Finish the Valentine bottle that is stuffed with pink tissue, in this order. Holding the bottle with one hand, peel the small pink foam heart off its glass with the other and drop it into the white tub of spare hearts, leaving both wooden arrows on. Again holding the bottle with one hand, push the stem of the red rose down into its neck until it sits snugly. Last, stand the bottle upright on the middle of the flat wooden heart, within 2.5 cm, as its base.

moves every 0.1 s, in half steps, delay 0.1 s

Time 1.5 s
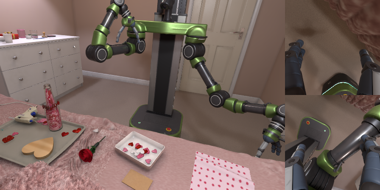C524 R472531528502599487403498475126t500425646i512574647m488574647e427549495 L665648403505599487407500463126t500575645i512426647m488426647e629610485

R498500502 L500498502
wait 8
R500498502t500501500i500499500m500499500 L496494500498500500500t500499500i500501500m500501500
R500496496498498496500t500509500i500491500m500491500 L482474500492504498500t500491500i500509500m500509500
R500492486494496492500t500512500i500488500m500488500 L464448497484508496500t500488500i500512500m500512500
R501488472492494486500t500511500i500489500m500489500 L442418497474512494500t500489500i500511500m500511500
R501484460488492480500t500510499i500490499m500490499 L426398495466514491500t500489500i500511500m500511500
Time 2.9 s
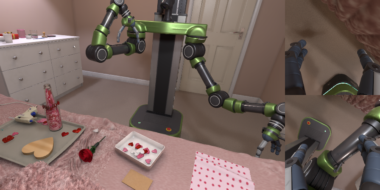C524 R472531526504599486404500473112t500435646i512564647m488564647e426550495 L662644403506598482406499465112t500565646i512436647m488436647e626613487

R499482450486492476500t500511500i500489500m500489500 L416386494464516491500t500489500i500511500m500511500
R497480446482492476500t500511500i500489500m500489500 L414384494462518491500t500489500i500511500m500511500
R493480444482494476500t500512500i500488500m500488500 L410382492462518491500t500489500i500511500m500511500
R491480442480496476500t500511497i500489496m500489496 L408388494464518493500t500489500i500511500m500511500
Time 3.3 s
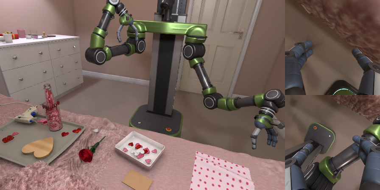C524 R473528518518596479406511469087t500447646i512551647m488551647e424555498 L648625401509592462403499474087t500553646i512449647m488449647e620618490

R487480440480496478500t500511493i500489492m500489492 L402392496466518493500t500489500i500511500m500511500
R483482440478498478500t500512486i500487485m500487485 L396398498470518495500t500497500i500503500m500503500
R479482438478498480500t500512486i500488487m500488487 L390404500472518495500t500484498i500512499m500512499
R477484438478500480500t500511491i500489492m500489492 L386412504474516498500t500497500i500502500m500502500
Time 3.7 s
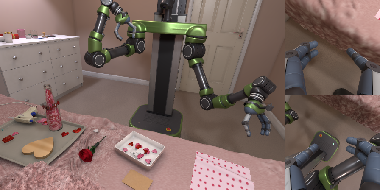C524 R471524507531590470408520465055t500463636i512534636m488534636e422561501 L632607399508582444401499485067t500543646i512458647m488458647e614619489

R473484438476502482500t500507497i500496498m500496498 L380418506478516498500t500483497i500514498m500514498
R469486437476504482500t500506497i500496498m500496498 L376426508482518500500t500504500i500499500m500499500
R465488437476504484500t500504499i500496499m500496499 L372432510484518500500
R461490437476506484500t500508496i500494498m500494498 L370438510486518500500t500508501
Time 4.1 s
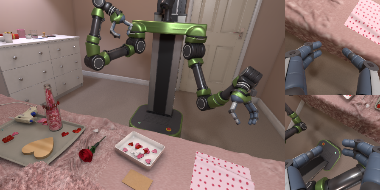C524 R467522496540582459411525463038t500472629i512527631m488527631e420566504 L612594399503575434400499494049t500533645i512466646m488466646e608620487

R457492437476506486500t500515493i500488496m500488496 L368442512488516502500
R453496439476508488500t500503499i500498499m500498499 L366444512490516502500
R449498439476508490500t500496503i500502502m500502502 L366444514490516502500
R445500441476510490500 L366446514490518502500
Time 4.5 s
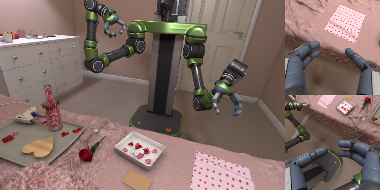C524 R460521485545572447412528462021t500482626i512520628m488520628e418572508 L590584401497570429400499504059t500539645i512463646m488463646e599619483

R443504443476512492500 L368446514490518502500
R439506445476512494500t500498501 L366446514492516502500
R437510447478512496500 L366446516492516502500
R435512447478512496500 L366446518492516502500
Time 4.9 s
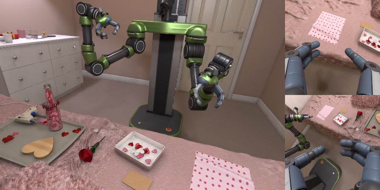C524 R450521475545562435411527464031t500475629i512523631m488523631e417577512 L567575402490566426401499513059t500539645i512463646m488463646e588615478

R431516449478514498500 L368450520490516502500
R431520453478514500500 L368448520490516502500
R429524457480514502500 L366450522492514502500
R427528459480514502500 L366450524492514502500
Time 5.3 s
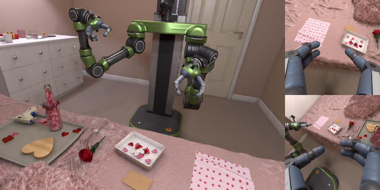C524 R438524465541552425409525467032t500475629i512524631m488524631e416583516 L544567405483562424402500522059t500539645i512463646m488463646e575611475

R425532461482514504500 L365452528494514502500
R425534465482514504500 L367452530494514502500
R425538469484514506500 L367452530494514502500
R425540471484516506500 L367454532494512502500
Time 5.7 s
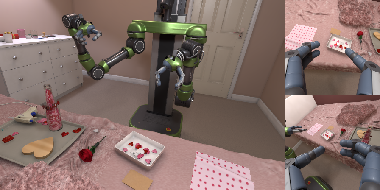C524 R426529458535544417406520472032t500475629i512524631m488524631e416588521 L521559409476559423404500529059t500539645i512463646m488463646e560606474

R424544475486514508500 L367454534494512504500
R424548477486514510500 L367454536494512504500
R424552481486514510500 L369456536494512504500
R426556485488514512500 L369458538496512502500
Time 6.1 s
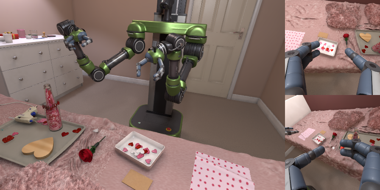C524 R412537453526538411404514478032t500475629i512524631m488524631e416593525 L498551414470557423407500536059t500539645i512463646m488463646e546599476

R428558489490512512500 L369458540496510502500
R430560491490512512500 L369458542496510502500
R434562495492512512500 L367458542496510502500
R438560497492510512500 L369458542496512504500
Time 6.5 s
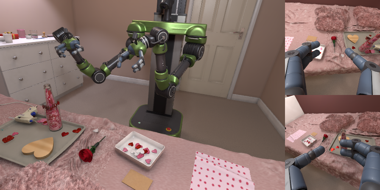C524 R400547451518533407402507484032t500475629i512524631m488524631e417598529 L476544420466555424409500541059t500539645i512463646m488463646e532592481

R450552499494508512500 L369458542496512504500
R462540501496506508500 L369458542496512504500
R480524502498504506500 L369458542496510502500
L369458542496510502500
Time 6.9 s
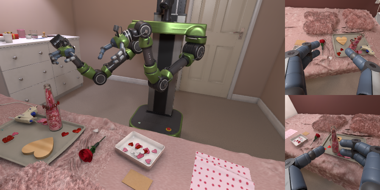C524 R391556450512531406401501488032t500475629i512524631m488524631e418601532 L453538426460553425412500547059t500539645i512463646m488463646e521583486

L369458542496510502500
L373458542496510504500
L391464536496510504500
L413470528496508502500
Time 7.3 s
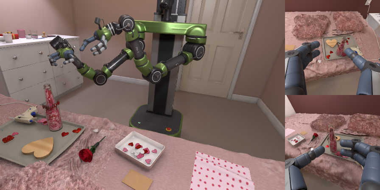C524 R390556450511531406401500489032t500475629i512524631m488524631e418601532 L431531433456551426414500551059t500539645i512463646m488463646e512572492

L448482517
hold
hold
hold
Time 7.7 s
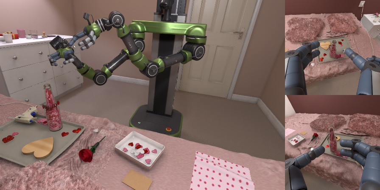C524 R390556451511531406401500489032t500475629i512524631m488524631e418601532 L422528435454550427416500554059t500539645i512463646m488463646e509567494

hold
hold
L504498502
R504496502 L506496502
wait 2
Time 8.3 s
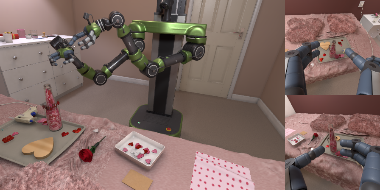C524 R390556451511531406401500489032t500475629i512524631m488524631e418601532 L422528435454550427416500554059t500539645i512463646m488463646e509568494

R502496502
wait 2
R502502502 L502502502
R502512500e500514500 L502512502e500514498
R502528500e500532500 L502528502e500532498
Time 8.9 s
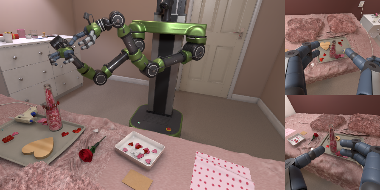C524 R390557451511531406401500489032t500475629i512524631m488524631e418601532 L422529435454550427416500554059t500539645i512463646m488463646e509568494

R502546500e500550500 L502546502e500548498
R502560500e502560502 L502560500e502562500
R502566502e504564502 L504566500e504566500
R504564502e504562502 L504564502e504566500
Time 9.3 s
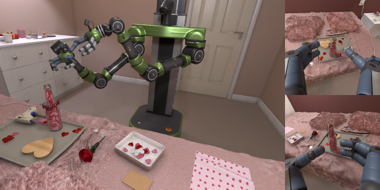C524 R390566451511531406401500489032t500475629i512524631m488524631e418610532 L422538435454550427416500554059t500539645i512463646m488463646e509577494

R504556502e502558502 L504556502e502558500
R502552502e502554500 L502552502e500556500
R502550502e500552500 L502550502e500552498
R502550502e500552500 L502552500e500552498
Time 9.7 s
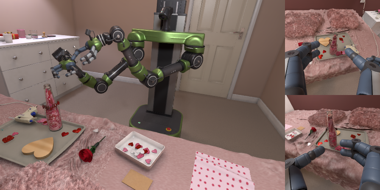C524 R390576451511531405401500489032t500475629i512524631m488524631e419620533 L422548435454550427416500554059t500539645i512463646m488463646e510587494

R502550500e500552500 L502550500e500552498
R502542500e496548498 L502542500e500546498
R502528500e494536496 L502528502e498534498
hold
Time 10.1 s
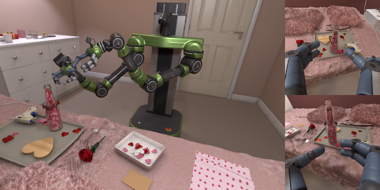C524 R390584451511531406401500489032t500475629i512524631m488524631e418628532 L422556435454550427416500554059t500539645i512463646m488463646e509595494

hold
hold
hold
hold
R500516484494496498500 L492512488498500502500
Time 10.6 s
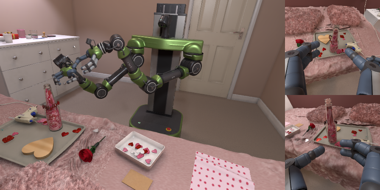C524 R390584451511531406401500489032t500475629i512524631m488524631e418629532 L422556436454550427416500554059t500539645i512463646m488463646e509595494

R499534464490490498500 L478524474494500504500
R497560436484482496500 L461542453492500506500
R495576418480478496500 L449552441488500508500
R496586408476476496500 L443560435488502510500
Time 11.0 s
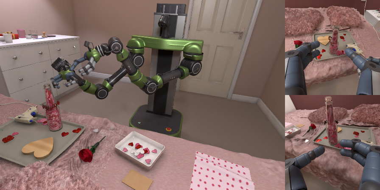C524 R390590444517525405402501482032t500475629i512524631m488524631e420629530 L418560430453547425416500554059t500539645i512463646m488463646e510597493

R496586408476476496500 L443560435488502510500
R497574422478480496500 L451552443490502510500
R499556440484484496500 L463538455490500508500
R501532464490492498500 L478522476
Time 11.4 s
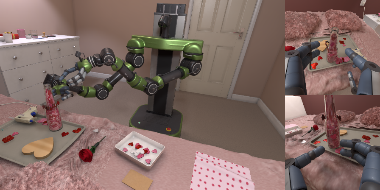C524 R389604429531512406405501469032t500475629i512524631m488524631e421626524 L408570420450540423416500554059t500539645i512463646m488463646e511597491

R502512484496496500500
R502502496
hold
hold
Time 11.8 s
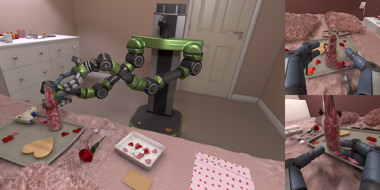C524 R389607426534509406406500466032t500475629i512524631m488524631e420624523 L406572417450537422416500554059t500539645i512463646m488463646e511597491

L502498500
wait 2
R506498490 L490506486t500499500i500501500m500501500
R510498480500502500500 L477514470t500490498i500508499m500508499
R515498468500504500500 L467522455t500497500i500503500m500503500
R517498466 L467522451t500490498i500508499m500508499
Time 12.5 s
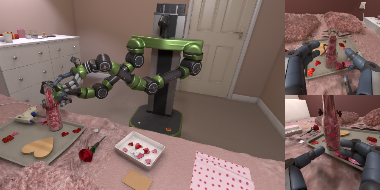C524 R390607424533509406406500467032t500475629i512524631m488524631e421624522 L404574414450537422416500554051t500534645i512466646m488466646e511592489

R517496466500504500500 L471520455t500501501i500500501m500500501
R515496472500504500500 L477516460
R510496482 L486512474
Li500499500m500499500
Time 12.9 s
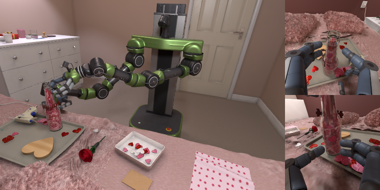C524 R392607418531509405405501469032t500475629i512524631m488524631e422623520 L398577406450537422416500554048t500533645i512467647m488467647e510579487

R504498498
hold
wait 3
L504498504
hold
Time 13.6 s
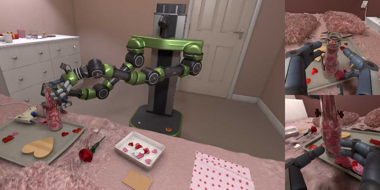C524 R393607418531509405405501469032t500475629i512524631m488524631e422624520 L398578405450537422416500554049t500534645i512467647m488467647e510578487

hold
hold
Lt500496500i500504500m500504500
Lt500495500i500505500m500505500
Lt500495500i500505500m500505500
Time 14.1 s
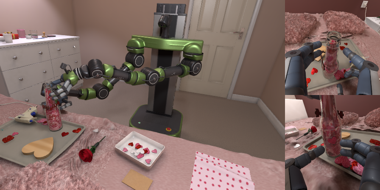C524 R393607418531509405405501469032t500475629i512524631m488524631e422624520 L398578405450537422416500554046t500532645i512468647m488468647e510578487

Lt500495500i500505500m500505500
Lt500495500i500505500m500505500
Lt500495500i500505500m500505500
Lt500495500i500505500m500505500
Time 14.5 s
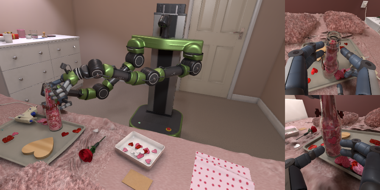C524 R393607418531509405405501469032t500475629i512524631m488524631e422624520 L398578405450537422416500554034t500526645i512474647m488474647e510578487

Lt500495500i500505500m500505500
Lt500495500i500505500m500501500
Lt500501500i500502500
Lt500495498i500504498m500505498
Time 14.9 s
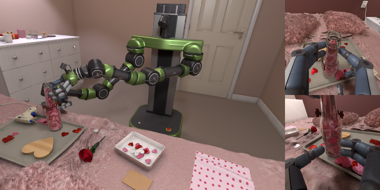C524 R393607418531509405405501469032t500475629i512524631m488524631e422624520 L398578405450537422416500554028t500523646i512478647m488476647e510578487

Lt500490496i500507497m500510497
Lt500485495i500510497m500512497
hold
Lt500487496
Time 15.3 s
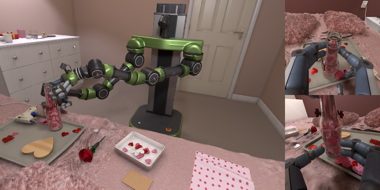C524 R393607418531509405405501469032t500475629i512524631m488524631e422624520 L398578405450537422416500554026t500522645i512479646m488477647e510578487

Lm500511497
hold
hold
hold
